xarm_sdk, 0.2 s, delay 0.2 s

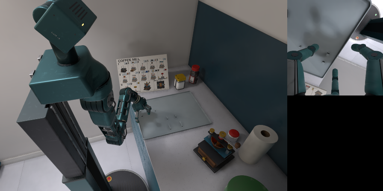R 275 283 71, 3 2 -100, -100 -1 -3, 99, tips 0 -58 153, 50 29 153, -50 29 153. Base. Camera 180 -501 991, 11 72 -68, 98 -19 -4
arm.set_servo_cartesian([274.6, 283.0, 70.9, -178.2, 1.1, -89.2])
arm.set_gripper_position(567)
arm.move_thumb(0.0, -57.7, 152.8)
arm.move_index(49.9, 28.8, 152.5)
arm.move_middle(-49.8, 28.8, 152.8)
base.move(0.0, 0.0, 0.0)

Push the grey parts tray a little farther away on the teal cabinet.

arm.set_servo_cartesian([265.2, 297.0, 66.4, -179.6, 0.1, -86.7])
arm.set_gripper_position(570)
arm.move_thumb(0.0, -57.9, 152.8)
arm.move_index(50.2, 28.9, 152.5)
arm.move_middle(-50.1, 28.9, 152.8)
